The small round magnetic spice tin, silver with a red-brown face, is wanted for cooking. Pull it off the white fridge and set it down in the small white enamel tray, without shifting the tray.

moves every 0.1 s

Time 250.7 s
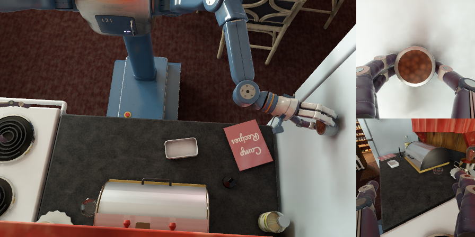C569 R343744343588519457456504410126t500425646i512574647m488574647e315689438 L600684321592503462500600509056t500537645i512464646m488463646e531667427

hold
Lt500473492i500523495m500523495
L501500506500499500500i500522495
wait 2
L498499505
L495499506
L492499506
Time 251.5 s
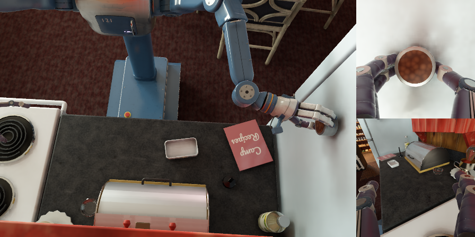C569 R344744343588519457456504410126t500425646i512574647m488574647e315689438 L599684321593503462500600509055t500536645i512464646m488464646e531666427

L492498506
L489499505
L484500505
L476504505500499502500
L470509506499499506500
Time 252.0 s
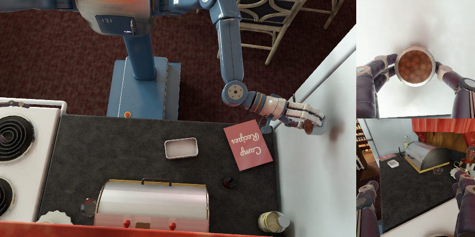C569 R344744343588519457456504410126t500425646i512574647m488574647e315689438 L590685322593504463499600508055t500536645i512464646m488464646e526663428

L468518506499498511500
L468526507498497515500
L468531507498497517500
L469533508498497518500
L469532508498497518500
